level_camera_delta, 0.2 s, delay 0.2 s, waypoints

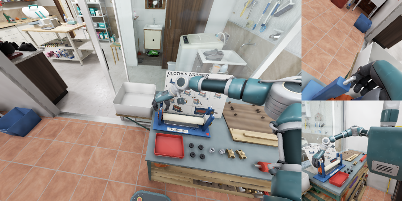R 61 498 407, 3 100 -1, -99 3 17, 39, tips 15 20 124, 21 74 125, 4 74 125, -12 74 122, -27 76 109. Base. Camera 635, 0 72 69, 100 0 0

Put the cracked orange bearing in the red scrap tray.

R500517500499500490492t500508499i500495500m500497500r500500500l500500500 B500500500
